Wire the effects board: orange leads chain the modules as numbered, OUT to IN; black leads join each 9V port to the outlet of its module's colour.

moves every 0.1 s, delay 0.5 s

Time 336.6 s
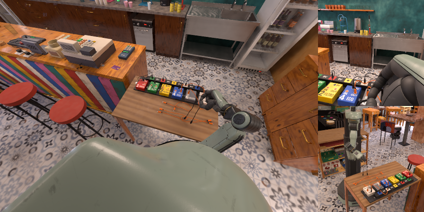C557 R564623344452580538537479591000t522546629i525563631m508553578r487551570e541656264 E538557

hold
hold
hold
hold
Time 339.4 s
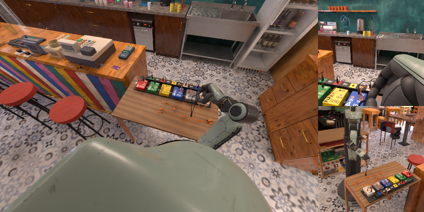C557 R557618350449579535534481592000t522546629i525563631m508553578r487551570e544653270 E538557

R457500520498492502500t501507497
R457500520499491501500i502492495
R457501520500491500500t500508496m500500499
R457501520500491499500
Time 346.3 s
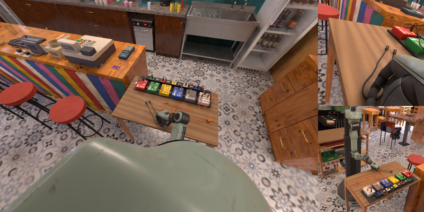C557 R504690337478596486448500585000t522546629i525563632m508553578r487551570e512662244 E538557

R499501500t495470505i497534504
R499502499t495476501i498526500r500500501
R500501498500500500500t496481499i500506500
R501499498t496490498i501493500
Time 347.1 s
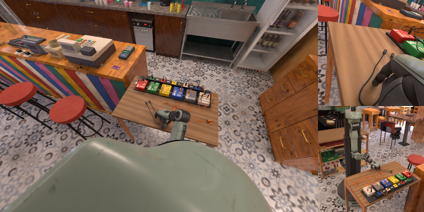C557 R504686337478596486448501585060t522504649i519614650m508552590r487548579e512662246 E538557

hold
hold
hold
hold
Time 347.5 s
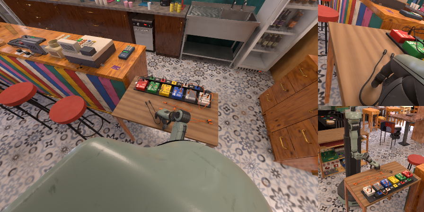C556 R504686337478597486448500585061t519500648i520606650m508552590r487548580e512662246 E538557

hold
R500498500
R500496500
R500493500
R500491500
R500491500
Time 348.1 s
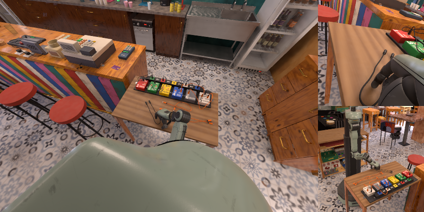C557 R504686337478597486448500585052t520508648i520605650m508552590r487548580e512662245 E538557

R500494500
R500497500
hold
hold
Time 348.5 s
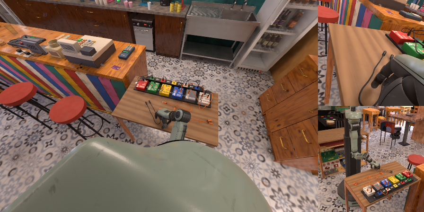C557 R504683337478597486448500585052t520508648i520605650m508552590r487548580e512662246 E538557

hold
R500496500t500504499i500495498
R500491501t500507495i500492493
R499487505500503500500t501510487i501490487
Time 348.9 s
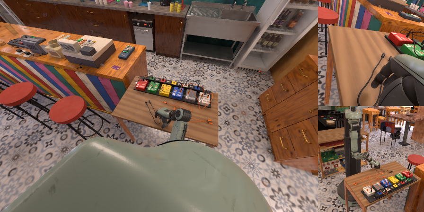C557 R504681337478597486448500585052t520508648i520605650m508552590r487548580e513662247 E538557

R498485512499507501500t502511482i502491484
R496489523499514502500t501508486i502491488
R494495532499521503500t501508493i502491494
R492499538499525504500t500507498i501490499
R491501541499527505500t501508499i501495500
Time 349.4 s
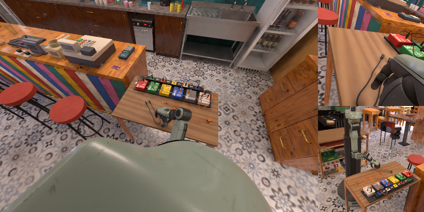C557 R504678338478597487448500586042t520514645i520597645m508552590r487548580e513662248 E538557

R491501543500528505500t500500501i500499500
R491501542501528504500t501500499i501496498m500500498r500500499
R491501540502527504500t500499500i500498500m499500500r500499500
R491501537502525504500t500504499r500500501
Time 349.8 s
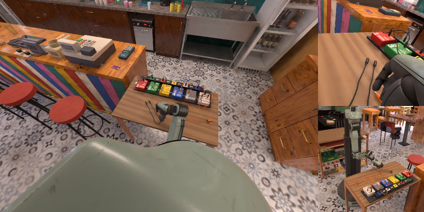C557 R501675349472595491471501596025t522525629i522585631m508552590r487548580e514662253 E538557

R494502528502519503500t500501499i500499500m500500501r500500501
R496501518502513501500t500504499i501496499m501500498r500501498
R498501508t500502500i500501500m501500500r500500499
Rt500501500i500499500
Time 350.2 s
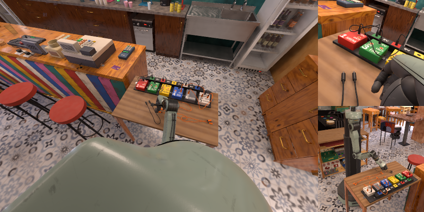C557 R497675368463593503512501599019t522528629i523580630m508553589r487548579e513661258 E538557

Rt500501501i500502501m500500501r500500501
Ri500501500
hold
R497502502500501500500
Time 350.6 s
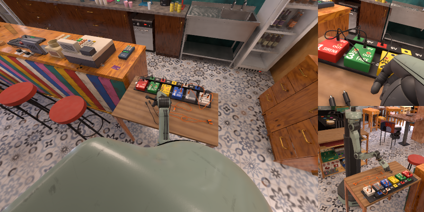C557 R494675379462591514536501593014t523532628i524577630m508552588r487549579e511660263 E538557

R493506505
R487511509500501500500
R482515511500502500500
R480517512500503500500
R481518512
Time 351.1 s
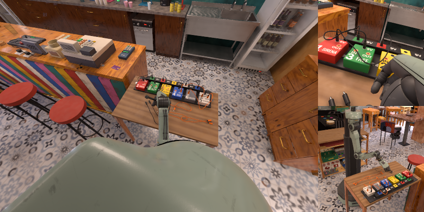C557 R494675379462591515536500593014t523533629i523579630m508552589r487549580e511660263 E538557

R486517509501502501500
R491514506
R496512503
R499510501
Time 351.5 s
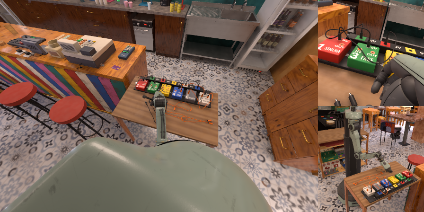C557 R489680383463591515539500592014t523533629i523579630m508552589r487549580e509660265 E538557

R500507499
R500504499
hold
R500501500
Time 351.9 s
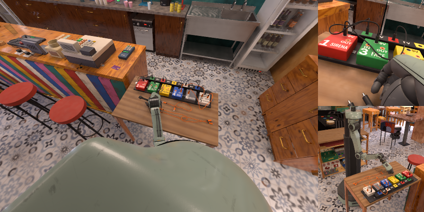C557 R482687387462591517541500591014t523533629i523579630m508552589r487549580e508660266 E538557

hold
hold
hold
Rt500502499i500499500
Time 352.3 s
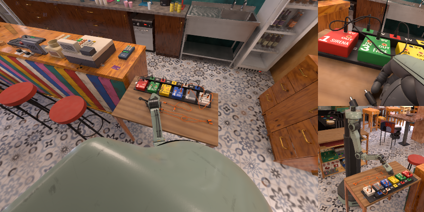C557 R482690387462591517541500591014t523533629i523579630m508552589r487549580e508660266 E538557

Rt500505499i500495500
hold
Rt500503500i501495500
Ri501495500
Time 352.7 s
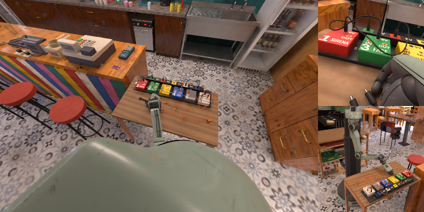C557 R482691387462591517541500591014t523533629i523579630m508552589r487549580e508660266 E538557

Rt500501500i501495500
Rt499502500i500495500
Rt500503500i500495500
Rt500498500i500495500
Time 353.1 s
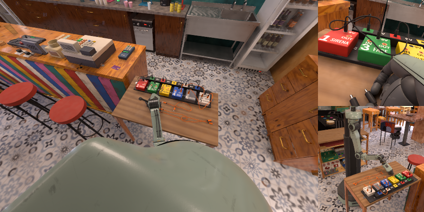C557 R482691387462591517541500591008t523537628i524576630m508552589r487549580e508660266 E538557

Rt500502499i500497499
Rt501506498i501495497m500500497r500500497
Rt501509497i501494496m500500496r500500496
Rt501508497i501494497
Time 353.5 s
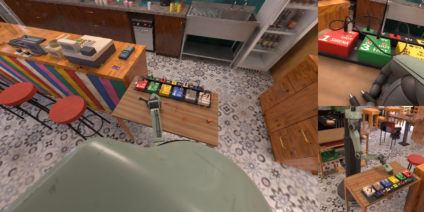C557 R482691387462591517541500591004t522538629i524570631m508552589r487549580e508660266 E538557

Ri501494497m500500496r500500497
Rt501507498m500500496r500500497
Ri501493497m500500496r500500497
Rm500500496r500501497
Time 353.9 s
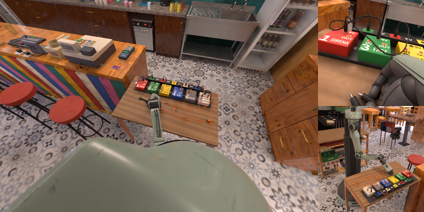C557 R482691387462591517541500591001t522539628i525567630m508552589r487549579e508660266 E538557

Rt501507497m500500496r500501497
R500500500
R500496500t501508497m500501497r500501497
R501491501500500499500
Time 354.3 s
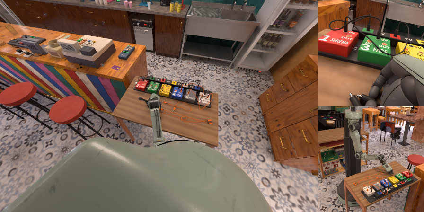C557 R482691387462591517541500591000t522542628i525566630m508553583r487549574e508660266 E538557

R502483503499498498500
R504476505497496496500i501492496m500501499r500501498
R509471511495492490500
R513471518494487485500
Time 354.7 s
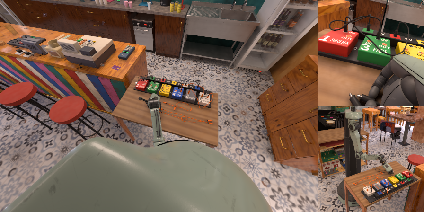C557 R482691387462591517541500591000t522542628i525566631m508553578r487550571e508660266 E538557

R516474523493484481500
R517477524493482478500
R518479523494481476500
R518482522496482476500
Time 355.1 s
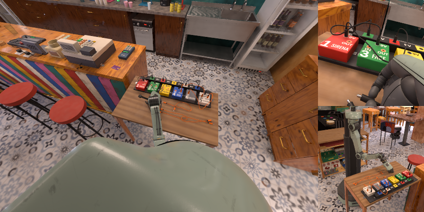C556 R483684388465593514539500592000t522542628i525566631m508554576r486551568e507659270 E538557

R517484522498482476500
R517485522500482476500
R518486521502482476500
R518488520504482476500
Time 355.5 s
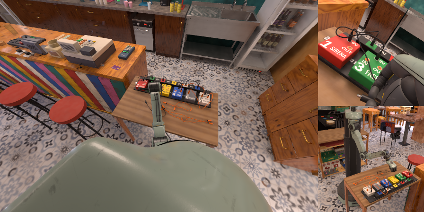C557 R491673397491600500517502599000t522542629i525566631m508554576r486551567e505652289 E538557

R519489519506482476500
R520491519507482477500
R520493519509483478500
R521494518511483478500
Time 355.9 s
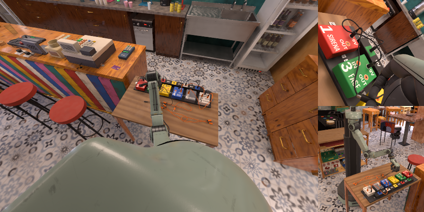C557 R500665407528596499490504599000t522542628i525566631m508554576r486551567e503644301 E538557

R520497517512483479500
R519501516512484482500
R515503512510488487500
R510504508507492492500
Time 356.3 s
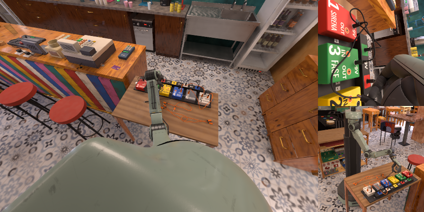C557 R510660417558580517465505593000t522542628i525566631m508554576r486551567e503643302 E538557

R505503503504496496500
hold
hold
hold
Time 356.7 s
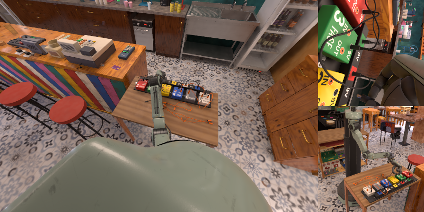C557 R519657426571554545444505583000t522542628i525566631m508554576r486551567e506648296 E538557

R499506500501500499500
R498513500502499499500
R498520499503499498500
R499523499504500498500
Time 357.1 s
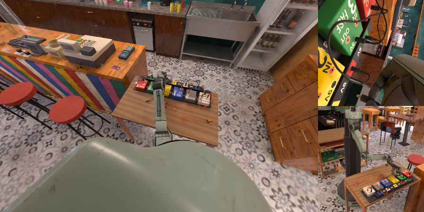C557 R522658428571545554438504579000t522542628i525566631m508554576r486551567e508649293 E538557

R499521500
R499518500501500499500
R500514499
R500509499
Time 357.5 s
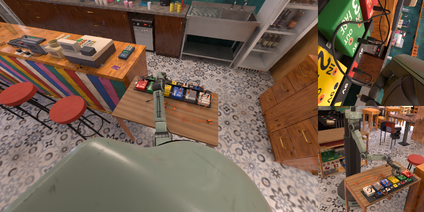C557 R521660428571544555438503578000t522542628i525566631m508554576r486551567e508650292 E538557

R500506500
R500504500
hold
hold
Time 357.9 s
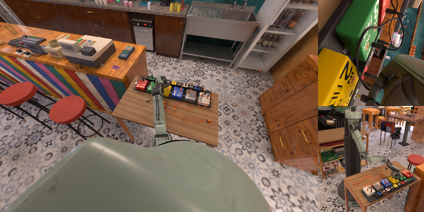C557 R521669428572540556438502579000t522542628i525566631m508554576r486551567e507652289 E538557

Rt502514493i503486492m500499501r500500502
Rt504522488i505479486m500499502
Rt505526485i506476483m500500501r500500501
hold
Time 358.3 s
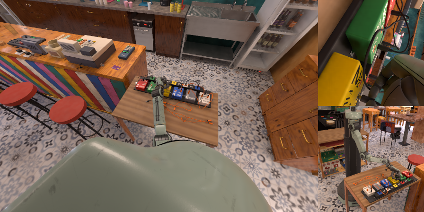C556 R521672429573540556438502579000t522542628i525566631m508554576r486551567e507652289 E538557

R501503500i506475482m500500499r500500499
R501504500t505526484m500500499
R501507500
R501510499
